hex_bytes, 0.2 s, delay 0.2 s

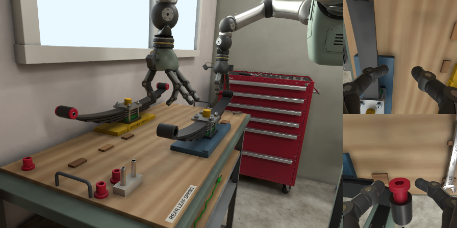R 244 200 1216, -3 99 -13, 42 13 90, 44, tips 0 -32 145, 23 97 134, 0 30 147, -23 102 130. L -23 151 730, 0 100 -1, -91 0 42, 33, tips 0 26 145, 23 -102 130, 0 -24 146, -23 -103 129. Base. Camera 343, 1 26 97, 100 -5 0

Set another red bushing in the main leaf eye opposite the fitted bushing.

81B81E7327ED825937A4C80080080080080080080080080080080E7F38A682E81B7EA801700BCA800800800800800800800800800800800800800800800
